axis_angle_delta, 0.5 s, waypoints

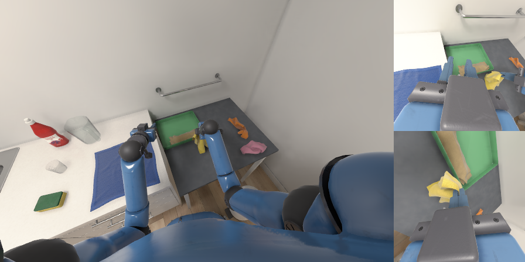R 589 -118 956, 52 10 -85, 85 -4 52, 3. L 560 142 1107, 88 -12 -47, -14 -99 0, 30. Base. Head -10 52. Camera 104 -13 1611, 60 -11 -79, -17 -98 0

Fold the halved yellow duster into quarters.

right position: 1.2 0.2 0.6; rotation: -0.37 -0.34 0.86 14.4; gripper: 0.4
left position: 0.0 0.0 0.0
head: -0.3 -0.1
